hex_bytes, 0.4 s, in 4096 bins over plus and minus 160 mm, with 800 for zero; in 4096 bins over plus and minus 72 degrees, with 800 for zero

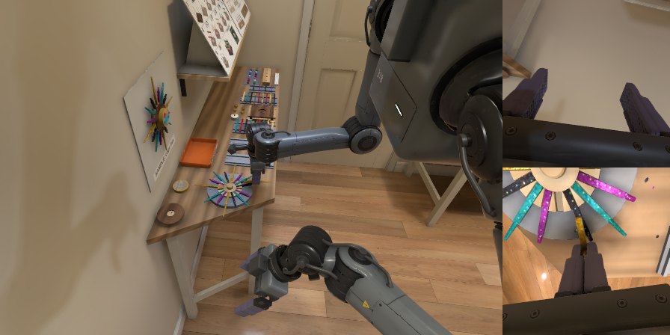R 40 749 772, 0 100 1, -5 -1 100, 6. L 5 638 311, -56 83 5, -9 0 -100, 94. Base. Camera 794, 2 67 75, 100 -3 0

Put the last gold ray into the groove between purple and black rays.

8566CB8598078048E6FFF800800800800800800000800800800
